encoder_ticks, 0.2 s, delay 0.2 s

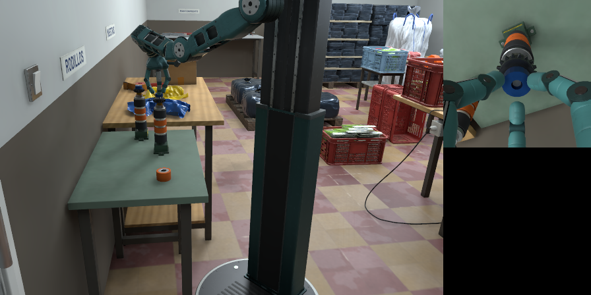R joints 87 57 47 -41 -104 -95, 42 -567 285, 0 0 -100, 100 -3 0, 32, tips 0 -24 154, 19 11 153, -23 14 155. Torso joints 766. Base. Camera 1015 725 636, -68 -64 -36, -69 73 2
3034,2701,2582,1576,865,963,32,0,-24,154,19,11,153,-23,14,155,766,0,0,2048

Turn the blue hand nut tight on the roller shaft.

3063,2563,2881,1758,1060,413,26,0,-22,153,18,11,153,-18,11,153,766,0,0,2048
